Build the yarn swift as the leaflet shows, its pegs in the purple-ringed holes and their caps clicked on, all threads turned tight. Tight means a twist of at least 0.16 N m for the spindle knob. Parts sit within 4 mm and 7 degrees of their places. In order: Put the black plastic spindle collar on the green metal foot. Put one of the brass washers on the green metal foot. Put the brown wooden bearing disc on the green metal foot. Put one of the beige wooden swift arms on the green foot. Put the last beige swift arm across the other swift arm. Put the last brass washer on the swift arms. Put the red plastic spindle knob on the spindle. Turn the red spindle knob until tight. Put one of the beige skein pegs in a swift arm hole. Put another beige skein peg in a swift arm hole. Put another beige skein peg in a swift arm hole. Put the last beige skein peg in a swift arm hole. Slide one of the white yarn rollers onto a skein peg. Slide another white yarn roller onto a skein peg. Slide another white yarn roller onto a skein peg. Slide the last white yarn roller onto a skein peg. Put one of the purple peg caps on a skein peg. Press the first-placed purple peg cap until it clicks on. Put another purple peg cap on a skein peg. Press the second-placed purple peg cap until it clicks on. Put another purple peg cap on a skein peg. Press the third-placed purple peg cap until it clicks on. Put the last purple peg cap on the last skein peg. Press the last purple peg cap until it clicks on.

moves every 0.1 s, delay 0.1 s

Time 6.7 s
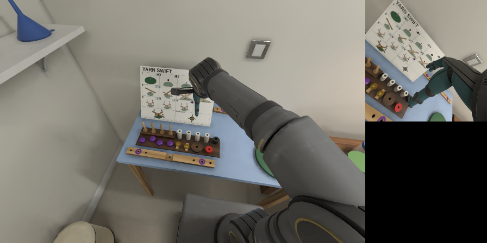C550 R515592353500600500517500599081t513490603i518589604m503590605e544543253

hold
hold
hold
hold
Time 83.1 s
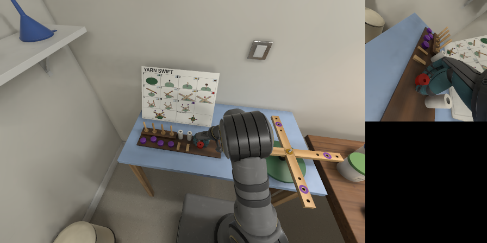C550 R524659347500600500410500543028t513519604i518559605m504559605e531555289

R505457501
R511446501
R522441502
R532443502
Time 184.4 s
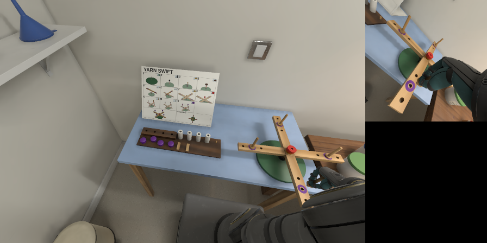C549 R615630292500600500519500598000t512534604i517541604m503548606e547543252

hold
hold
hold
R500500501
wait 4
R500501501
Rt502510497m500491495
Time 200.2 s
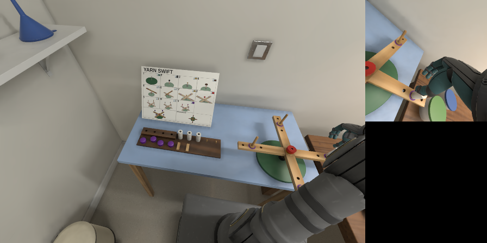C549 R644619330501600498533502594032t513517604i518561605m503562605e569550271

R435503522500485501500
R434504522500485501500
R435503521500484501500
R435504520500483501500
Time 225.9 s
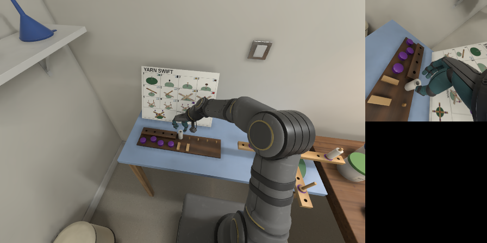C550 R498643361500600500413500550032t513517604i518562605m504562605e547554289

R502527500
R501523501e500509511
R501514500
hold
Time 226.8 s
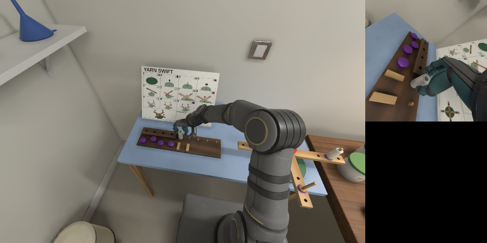C550 R499652361500600500413500550031t513518604i518561605m504561605e548557294

Rt500504500i500495500m500496500
Rt500504500i500495500m500496500
Rt500504500i500495500m500496500
Rt500499500i501500500m500496500
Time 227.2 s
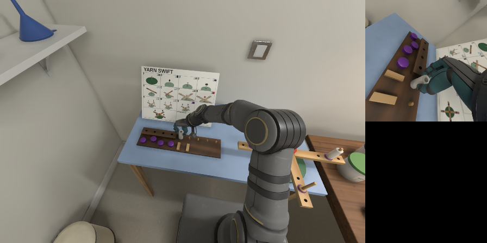C550 R499652361500600500413500550020t513523604i517556605m504556605e548557294

Rt500502499i500498499m499500500
Rt501507498i500496498m500500499
Rt501509498i500495499m500499499
R501498500t500506499i500497500
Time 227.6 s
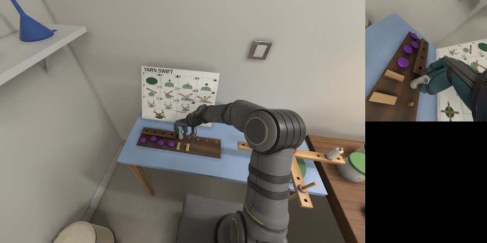C550 R499652361500600500413500550018t513524604i518554605m503555605e548557294

R500490500t500506498i500496499
R501479500i499495499
R506467501t500507498i499494498m500497499
R514459502500502500500
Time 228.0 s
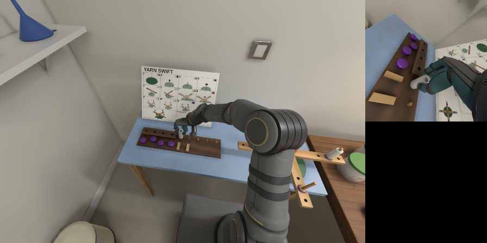C550 R499648361500600500413500550017t513525604i518554605m503556605e547555291

R529457503500505500500
R544459503500509500500i500495499
R556465502500511500500m501497499
R563471501500513500500t500508498
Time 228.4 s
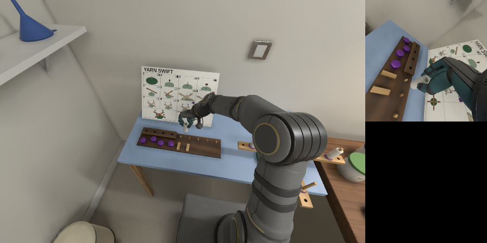C550 R507635362500600500416500554017t513525604i518553605m503555605e549550284

R566477499500514500500t501509498i500494498m500496499
R567480496500515500500m500496499
R567481492499516500500t501510498
R567481489499517500500
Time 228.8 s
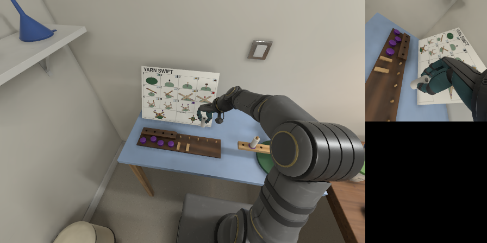C550 R529626361500600500426499567017t513525604i518553605m503555605e551546275

R566481485499517500500
R565480482500518499500
R563480478500519499500
R561480474500519500500
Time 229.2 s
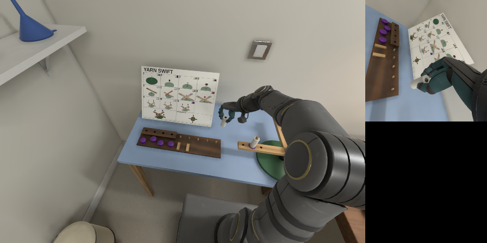C550 R554619356500600500443500582016t513525604i518553605m503555605e551543265

R559480470500519500500
R557480466499519500500
R555479462499519499500
R552480458499519500500
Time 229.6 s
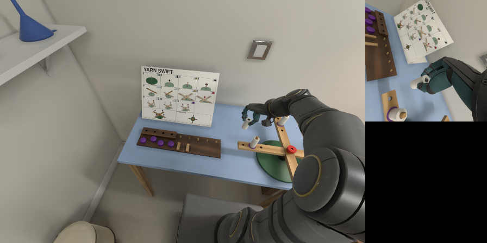C549 R572614350500600501462499592016t513525604i518553605m503555605e549544262

R549480455500519500500
R546480452500518500500
R543480450500517500500
R541481448499516500500
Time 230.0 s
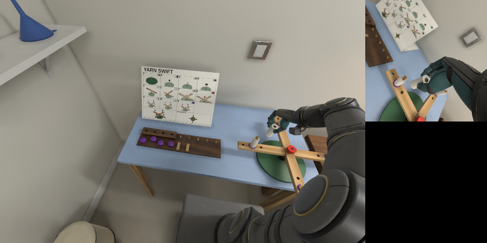C549 R592606332500600501486499599016t513525604i518553605m503555605e543543252

R538482445499516500500
R535483443499515500500
R532487441499514500500
R529492441499512500500
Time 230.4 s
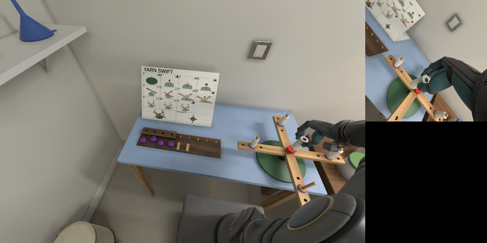C549 R604600313500600501505499600016t513525604i518553605m503555605e539544247

R524501447499510500500
R519508455500507499500
R513515469499504500500
R508518481499502500500
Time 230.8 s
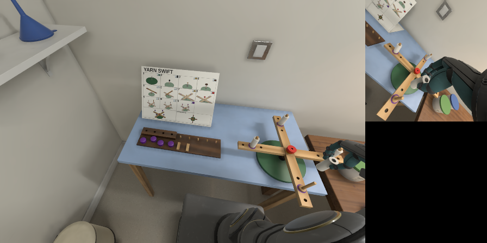C549 R612601294500600501516499599016t513525604i518553605m503555605e537544245

R504516492
R501512498
R500507500
hold
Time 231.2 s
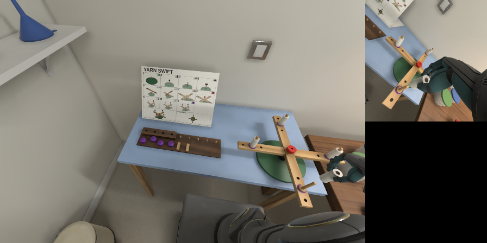C549 R613606291500600500518500598016t513525604i518553605m503555605e538544245

hold
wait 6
R500500502
hold
hold
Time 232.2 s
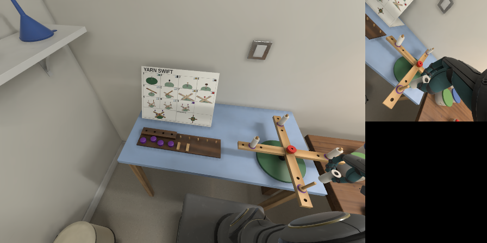C549 R613606291500600500518500598016t513525604i518553605m503555605e538544245

hold
R500509501501500499500
R499518500501500498500
R499526500
R499529500
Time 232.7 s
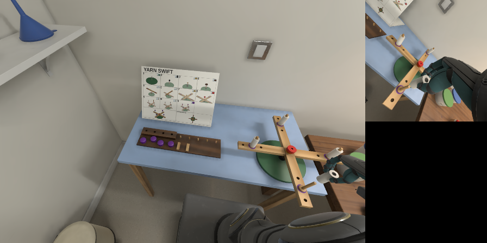C549 R613609291501600501518499598016t513525604i518553605m503555605e538544245

R500531501
R500531501
R501531502
R501531501
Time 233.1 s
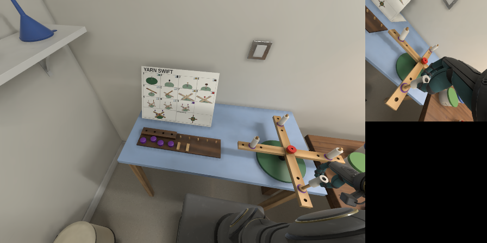C549 R613619291501600501517499598016t513525604i518553605m503555605e540544247

R501528501
R501524501
R500516501t500509497m501495498
hold
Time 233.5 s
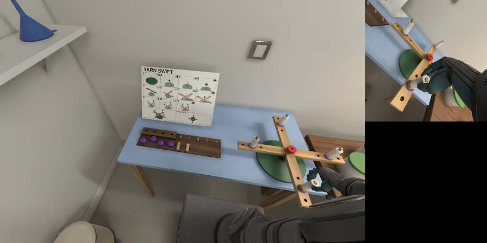C549 R613630291501600501517499598016t513525604i518553605m503555605e546543250

hold
hold
hold
R500499501t500505499i499497499m500498499
R500498501t500500501i500500501m499500500
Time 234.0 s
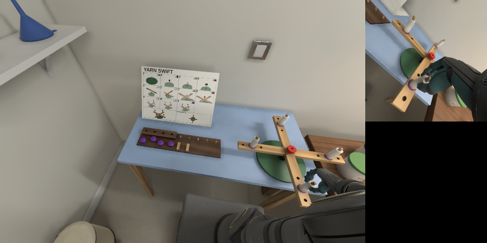C549 R613631291502600501518499598016t513525604i518553605m504555605e546543250

R501497501t500499500i500501500m500501500
R501494501t500499500i500502500m500502500
R501487501t500498499i500502499m501503500
R500479501t500497500i500503500m500503500
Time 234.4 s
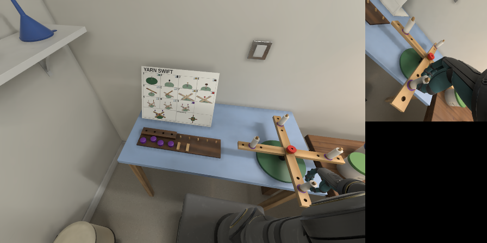C549 R613630291502600501517499598020t513523605i518555605m504556605e546543250

R499471504t500492500i500509500m500508500
R496467509500498500500t500492500i500510500
R490469525500495500500m500506500
R482476542500490500500
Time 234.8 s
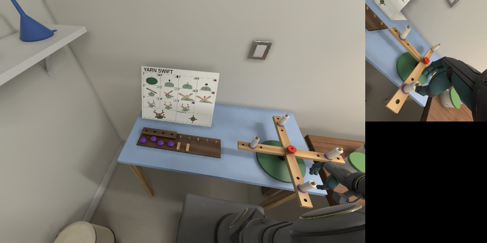C549 R612620293502600501516499599035t513516604i518563605m504564605e541543247

R475487555500486500500t500498500
R470496560500484500500
R467502560500482501500
R465505560500480501500m499500500
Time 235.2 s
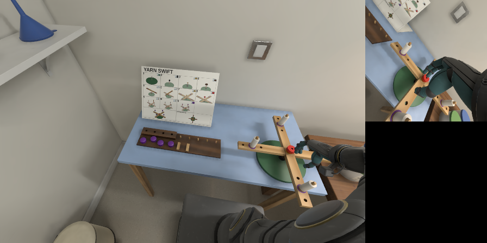C549 R602616314502600500498500600040t512513604i518565605m504566605e543543249

R463505558501479500500
R460506556501478500500
R458506552501477500500
R456506549500476500500
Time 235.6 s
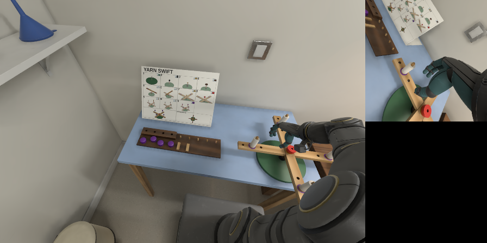C549 R589618333501600501472500596040t512513604i518565605m503566605e548543256

R455505545500476500500
R454505542500477500500
R453505538500477501500
R451505535500477501500
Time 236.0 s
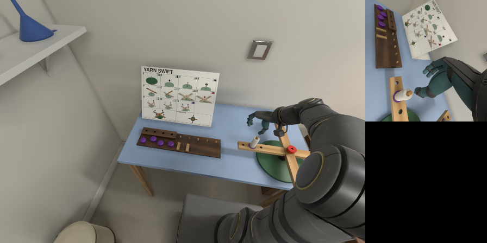C549 R575620347502600501449500586040t512513604i518565605m503566605e551544263

R450505531500476501500
R449505527500476500500
R448506523501476500500
R446505520501477500500
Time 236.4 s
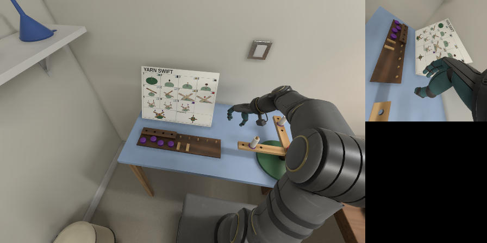C550 R558620355501600500426501567040t512513604i518565605m503566605e553545270

R444505516500477501500
R443505513500477501500
R443505510500477501500
R441505507500476500500
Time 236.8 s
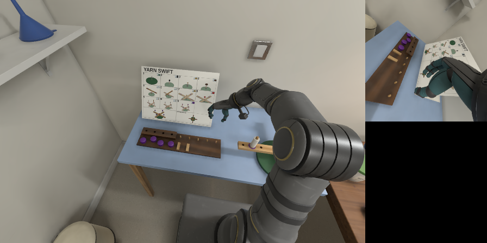C550 R538622360500600501410500544040t512513604i518565605m503566605e553547277

R440505503500476500500
R438505500500476500500
R437505497500477501500
R435505494500477501500
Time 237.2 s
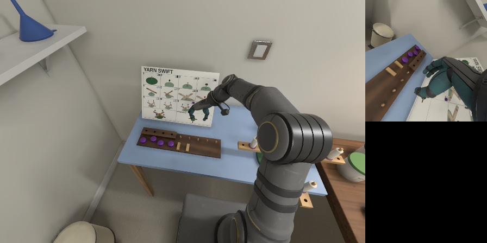C550 R514624361500600500401500513040t512513604i518565605m503566605e549552287

R434508490500478500500
R434511487500478500500
R436518484500480500500
R440524484500481501500
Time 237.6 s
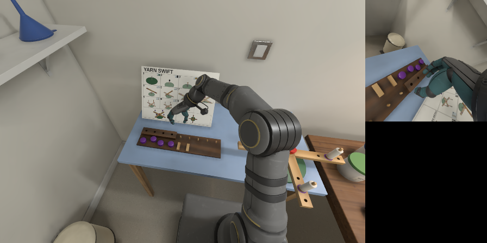C550 R494627357501600500401501490040t512513604i518565605m503566605e544556292

R448534484500483501500
R457540486500485501500
R470543489500489500500
R482540493500492500500
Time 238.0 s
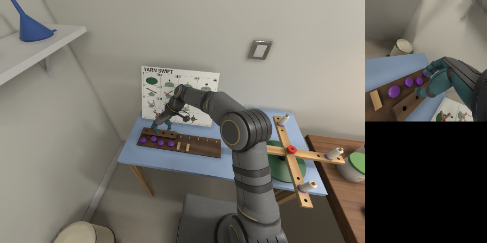C550 R475641352500600500405500469040t512513604i518565605m503566605e535565300

R492533496
R498525499
R500516500
R501510500
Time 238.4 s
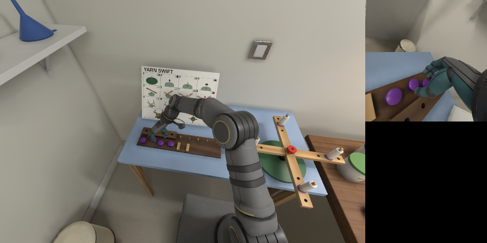C550 R473651351500600500406500465040t512513604i518565605m503566605e534570304

hold
hold
hold
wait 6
R501499499
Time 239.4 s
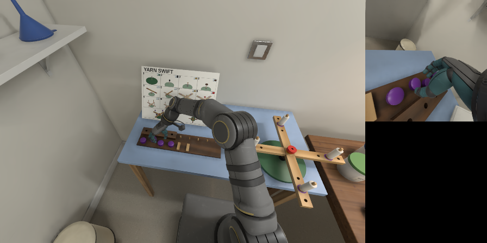C550 R473652351500600500406500465040t512513604i518565605m503566605e534570304

hold
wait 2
R502510500500496500500
R502519500500492500500
R502524500
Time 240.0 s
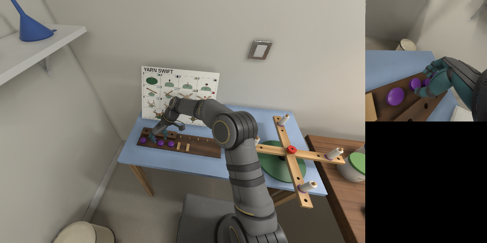C550 R473653351500600500407500464040t512513604i518565605m503566605e534570304

R501520500
R501512500
hold
hold
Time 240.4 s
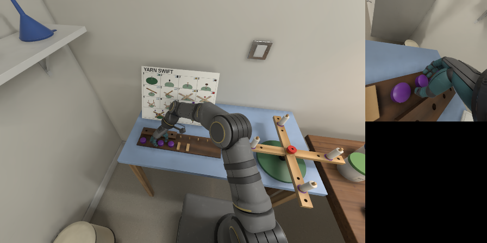C550 R473660351500600500409500459040t512513604i518565605m503566605e533575307

hold
Rt500503500i500498500m500498500
Rt500505500i500495500m500495500
hold
Rt500504500i500496500m500495500
Rt500504500i500496500m500495500
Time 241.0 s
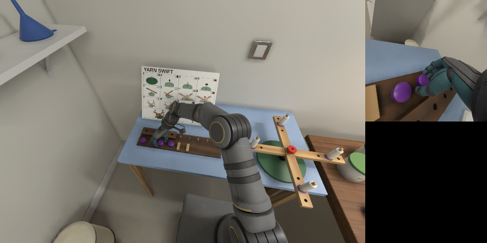C550 R473660351501600500409500459031t513517604i518561605m503561605e533575307

Ri500496500m500495500
Rt500499500m501500500
Rt500501500i500501500m501500500
Rt501507499i499498500m500498500
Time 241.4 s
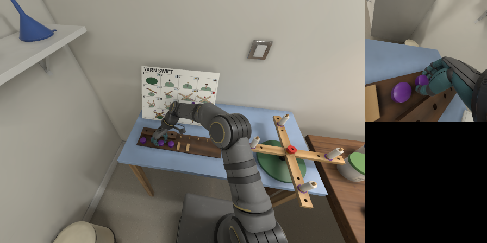C550 R473660351500600500409500459028t513518605i518558605m503558605e533575307

Rt501512498i499495499m500496499
R501497500t501512497i499493498
R504488500t501512497i500492498m500494498
R509476501500502501500t500509498i500494499
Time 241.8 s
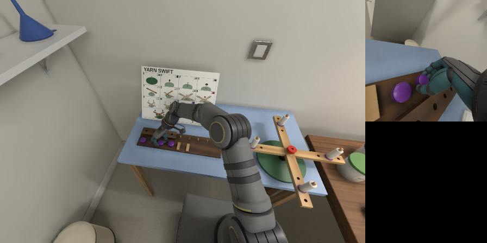C550 R473660351501600500409500459025t513521604i518558605m503558605e533575307

R525468503500506501500
R542467505500510500500m500495499
R557472506500513500500
R564479506500516500500t500510498
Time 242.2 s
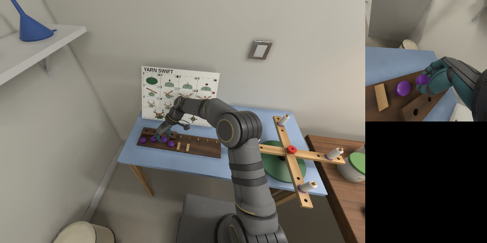C550 R480651352500600500407500464024t513521604i518557605m503558605e538568303

R568484506500518500500t500511497i500493498
R569486505499519500500t500513497i500492498m501494498
R569486504499520500500
R569486502499522500500
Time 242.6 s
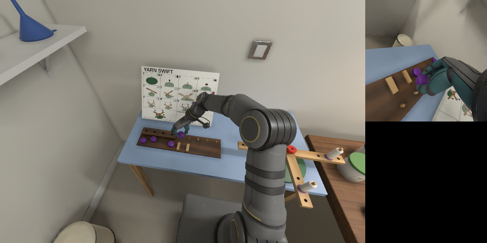C550 R505644354500600500401500487024t513521604i518557605m503558606e551558294

R568486501500523500500i499493498
R567486500500523500500
R566486499500523499500
R564487497499523499500t500511498i499494499m500495498
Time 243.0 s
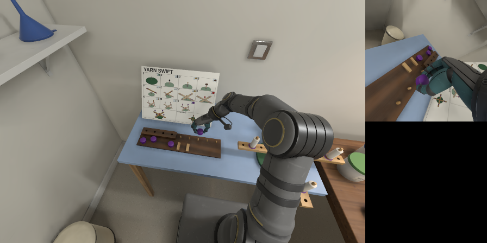C550 R526640355499600500401499511024t512521604i518557605m504558605e555553288

R563487496499524500500t500508498i500496499
R561488495500524500500t500509498
R560487495500524500500m500496499
R559488494500524500500
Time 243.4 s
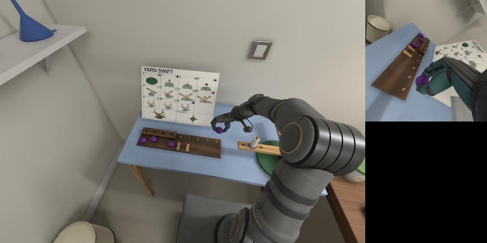C550 R547635353500600500408500538025t512520604i518557605m503557605e559550280

R559488493500523500500
R559488492500524500500
R559488490500523499500
R559487489499524499500
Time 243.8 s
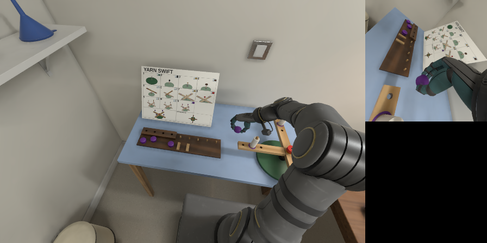C549 R570632353499600500425499566025t512520604i518557605m503558605e560549276

R560487488500523500500
R560487488500524500500
R561487486500524500500
R562487485500524500500
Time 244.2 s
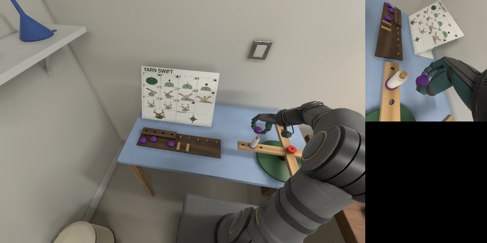C549 R588628350500600500444500583025t512520604i518557605m503558605e562549274

R563487483500523500500
R564487482500523499500
R565487480499523499500
R565486478499522499500
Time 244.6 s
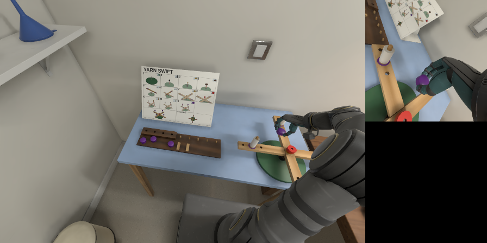C549 R613623343500600500473500596025t512520604i518557605m503558605e567550273

R565486477500521500500
R564486476500519500500
R563487475500517500500
R561487475500516499500t501511498i499494499m501495498
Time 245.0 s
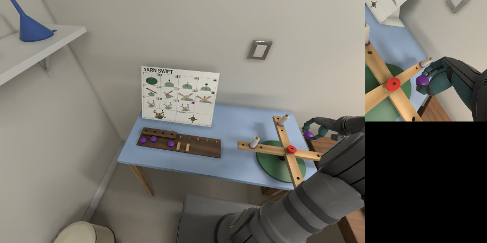C549 R635618335499600500497500600025t512520604i518557605m503558605e573553273

R554488477500513499500t501513497i499493498m501494498
R546490480500510499500
R535492484m500494498
R526495488
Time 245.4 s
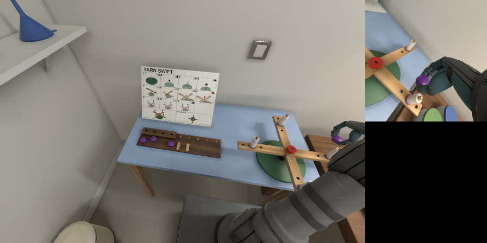C549 R653615327500600500512500599024t512520604i518557605m504557605e581558274

R517496492t501509498i500496499m500496498
R511498495
R506498497m500496499
hold
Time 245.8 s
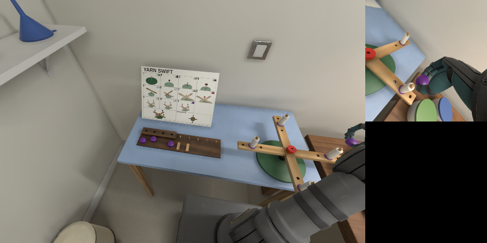C549 R659613324500600500513500599024t513520604i518557605m504558605e585561274

R501499500
hold
hold
hold
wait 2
